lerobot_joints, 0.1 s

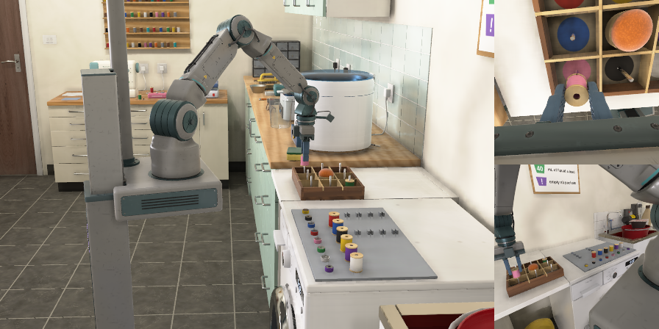R joints -41 47 -24 93 24 46 21, 566 235 95, 0 0 -100, -24 -97 0, 30. Torso joints 604. Base. Camera -198 -1643 624, 27 93 -27, 96 -28 0
{"j1.pos": -41.2, "j2.pos": 46.9, "j3.pos": -23.8, "j4.pos": 92.7, "j5.pos": 24.4, "j6.pos": 45.9, "j7.pos": 20.7, "grip.pos": 27, "t1.pos": 604.3, "forward.pos": 0.0, "left.pos": 0.0, "turn_left.pos": 0.0}

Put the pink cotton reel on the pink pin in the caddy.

{"j1.pos": -40.4, "j2.pos": 49.1, "j3.pos": -22.6, "j4.pos": 92.9, "j5.pos": 25.2, "j6.pos": 43.3, "j7.pos": 20.0, "grip.pos": 0, "t1.pos": 604.3, "forward.pos": 0.0, "left.pos": 0.0, "turn_left.pos": 0.0}
